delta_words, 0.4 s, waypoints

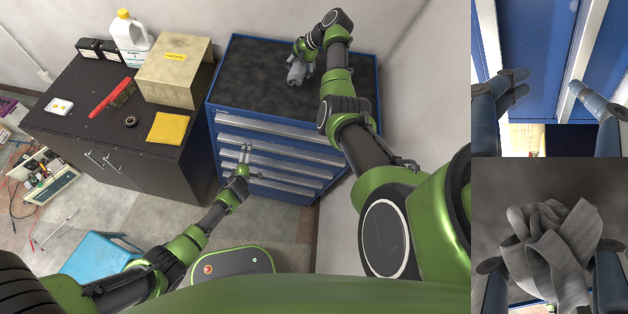R 251 654 715, 0 100 1, 88 0 -47, 22, tips 0 -19 144, 12 21 146, -12 21 146. L 50 839 468, 21 9 97, 1 100 -9, 50, tips 0 34 146, 12 -33 146, -12 -33 146. Base. Camera 1311, 0 89 46, 100 0 0

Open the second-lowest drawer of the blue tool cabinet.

R left 1 up 27 near 4 tipaway 0 open 1t500499501i500501500m500500501 L right 6 down 4 near 1 tipaway 1 cw 2 tipleft 2 close 1i500500500m500500501 B500500500
